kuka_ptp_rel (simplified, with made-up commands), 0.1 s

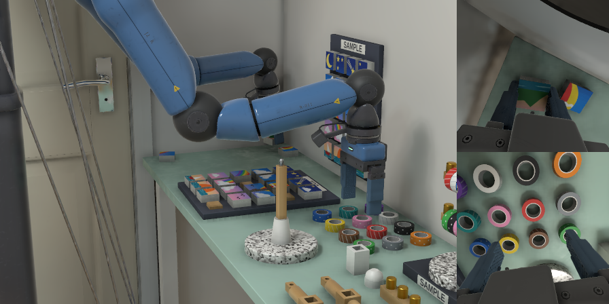R joints 17 23 82 0 -105 -17, 549 -362 77, 0 0 -100, 0 -100 0, 94. L joints 10 31 62 -1 -84 5, 640 321 37, 15 4 -99, 27 -96 0, 41. Torso joints 709. Base. Camera -149 -1628 568, 31 91 -26, 95 -32 -1

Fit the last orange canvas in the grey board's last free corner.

L: PTP_REL {A1 -0.73, A2 -0.99, A3 4.02, A4 0.44, A5 -2.96, A6 -2.78}
L: GRIP(31.3)
